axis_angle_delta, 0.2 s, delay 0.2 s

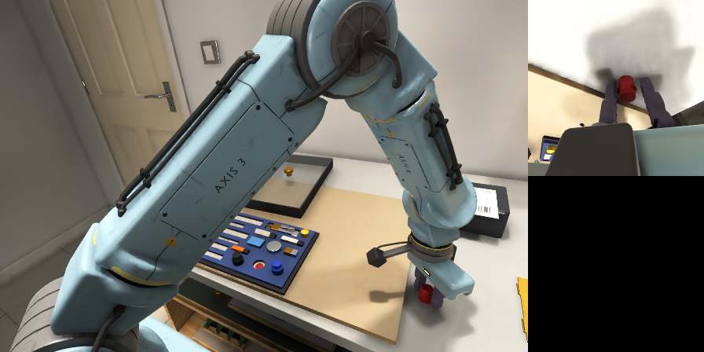R 471 -309 19, -1 0 -100, -71 -71 1, 32. Base. Camera 16 -303 499, 72 50 -48, 51 -85 -12

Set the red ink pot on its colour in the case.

position: 0.0 0.0 0.0; gripper: 0.0
